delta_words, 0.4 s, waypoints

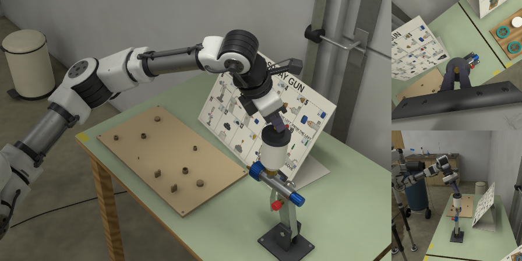R 174 686 823, 43 89 14, 32 0 -95, 12. Base. Camera 1030, 0 65 76, 100 1 0

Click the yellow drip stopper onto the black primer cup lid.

R down 6 away 1 close 12 B500500500
